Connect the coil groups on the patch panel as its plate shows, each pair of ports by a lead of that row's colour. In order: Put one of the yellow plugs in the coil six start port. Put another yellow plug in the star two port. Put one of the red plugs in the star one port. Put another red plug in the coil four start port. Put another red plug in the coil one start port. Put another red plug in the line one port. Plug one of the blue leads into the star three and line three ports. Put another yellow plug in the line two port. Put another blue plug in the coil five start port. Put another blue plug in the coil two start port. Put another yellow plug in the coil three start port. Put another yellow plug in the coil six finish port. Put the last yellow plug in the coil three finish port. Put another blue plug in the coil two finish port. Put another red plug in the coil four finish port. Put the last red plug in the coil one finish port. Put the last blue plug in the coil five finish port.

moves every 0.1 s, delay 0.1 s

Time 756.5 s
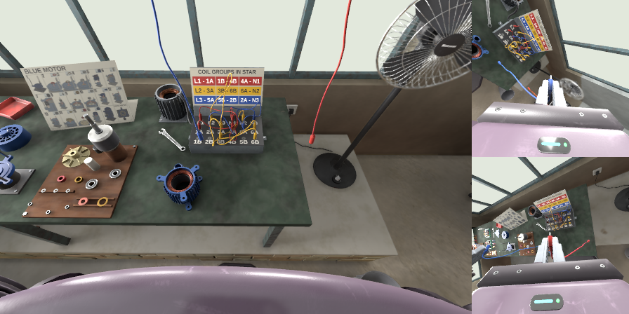C554 R537505344463583541590543493008e594487257 L470505345548571551541430559008e396500265 E502555

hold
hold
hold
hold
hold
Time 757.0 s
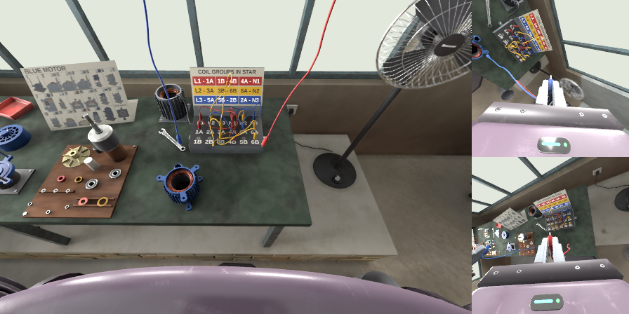C554 R537505344463583541590543493008e594487257 L470505345548571551541430559008e396500265 E502555

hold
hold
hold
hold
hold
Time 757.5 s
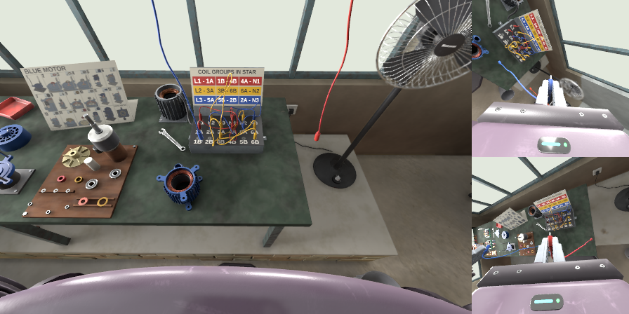C554 R537505344463583541590543493008e594487257 L470505345548571551541430559008e396500265 E502555

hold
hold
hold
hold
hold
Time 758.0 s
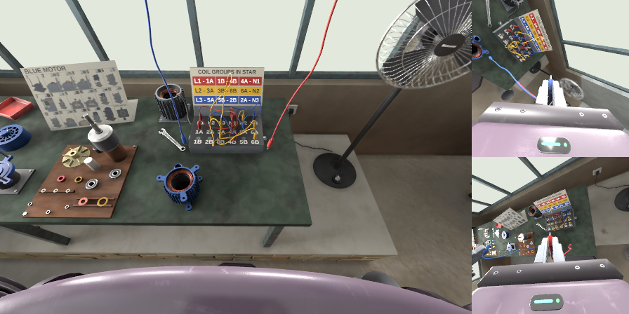C554 R537505344463583541590543493008e594487257 L470505345548571551541430559008e396500265 E502555

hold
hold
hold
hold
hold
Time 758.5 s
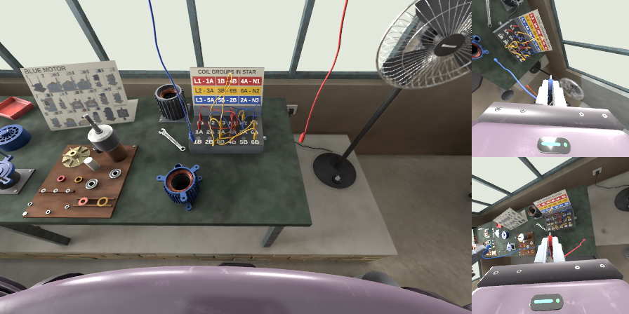C554 R537505344463583541590543493008e594487257 L470505345548571551541430559008e396500265 E502555

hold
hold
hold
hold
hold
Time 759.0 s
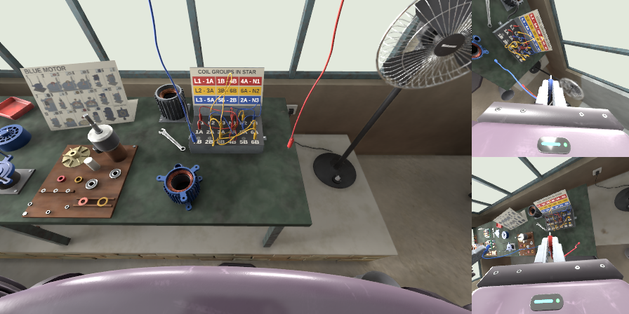C554 R537505344463583541590543493008e594487257 L470505345548571551541430559008e396500265 E502555

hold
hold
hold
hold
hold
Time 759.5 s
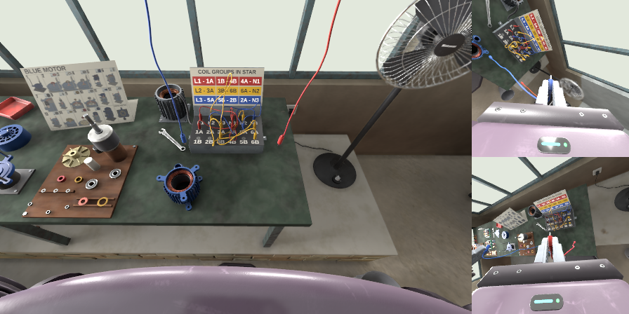C554 R537505344463583541590543493008e594487257 L470505345548571551541430559008e396500265 E502555

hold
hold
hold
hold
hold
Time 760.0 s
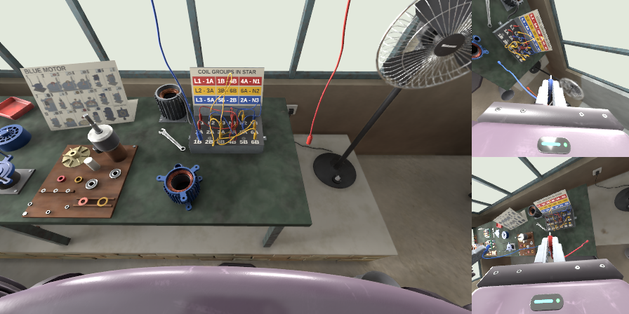C554 R537505344463583541590543493008e594487257 L470505345548571551541430559008e396500265 E502555

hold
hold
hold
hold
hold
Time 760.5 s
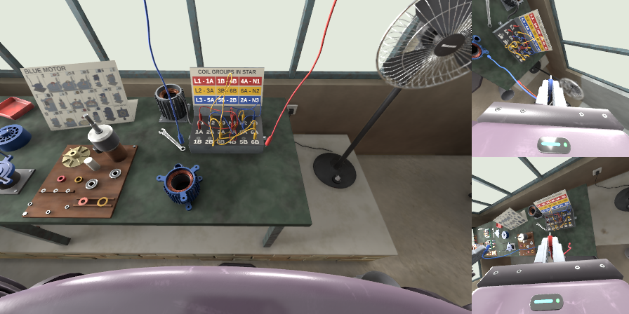C554 R537505344463583541590543493008e594487257 L470505345548571551541430559008e396500265 E502555

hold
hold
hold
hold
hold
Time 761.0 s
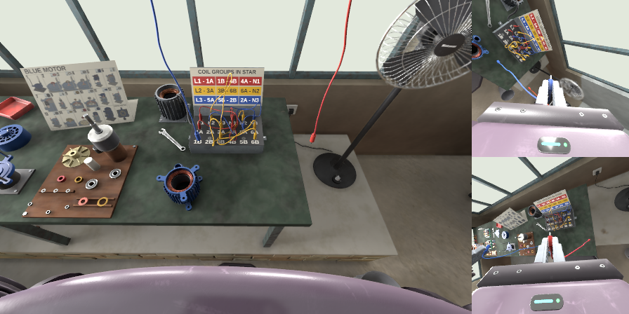C554 R537505344463583541590543493008e594487257 L470505345548571551541430559008e396500265 E502555

R501501498500501501500 L502501498
R501503498499503502500 L504502497499499499500
R501507497497505503500 L508505496497497498500
R502511496496507504500 L511507496496496497500
R503515495495511505500 L515511495495495496500
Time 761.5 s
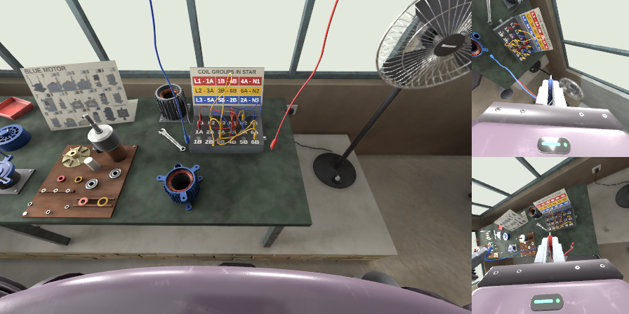C554 R537507344463583541588545488008e596488258 L472506344548572551539431561008e396501266 E502555

R504518494493514507500 L519514493493494496500
R504523493491516509500 L523517492491493495500
R504527493490518510500 L526521491490491494500
R505533493489521511500 L528527490489490493500
R505537491488523512500 L528532490488489492500e502506513
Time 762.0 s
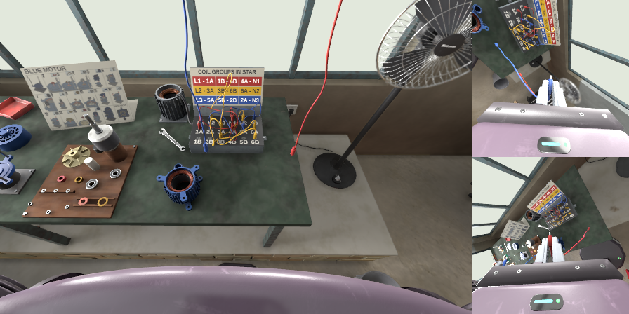C554 R538519341462584539574553459007e605496260 L483515341548574546524438575008e397502270 E502555

R505540490487525513500 L526537490488488492500e501508513
R505542491487525513500 L523541489488488493500e501511515
R505545491487524512500e519526499 L516546490489489494500e497514514
R504547492487523511500e518525498 L509548492490490494500
R502549493489521510500e515525500 L501549493491492495500
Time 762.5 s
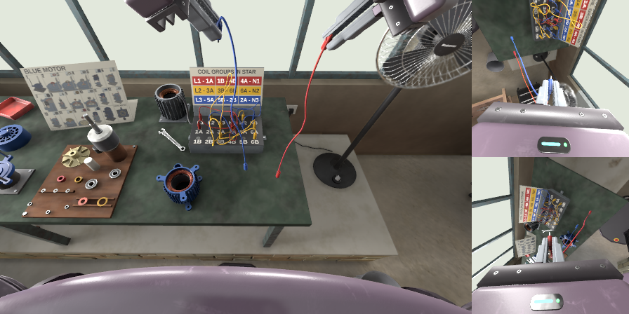C554 R541541337460584537533551421007e618510260 L496537336549578540499455589008e397507277 E502555

R499550494490518509500e513525501 L494550495493494496500
R495550494491516508500e510521502 L490549496494494497500
R491549494491515507500 L487548495494494497500
R487548493492514506500 L483548495494494497500
R482548495493513506500 L479547496494494497500
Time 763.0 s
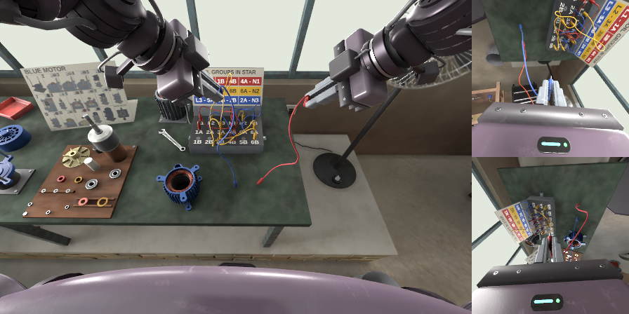C554 R540569334459584535496537407007e624523261 L493565334549579536483468593008e390519280 E502555

R476545501493513506500 L477545498494494497500
R472541509493513506500e485500530 L476544501494494498500e486522490
R470535518494512506500e478498536 L477544507494494498500
R469530525494512505500e474500540 L480543513494494497500
R468525531494511505500e469502541 L484542520494493497500
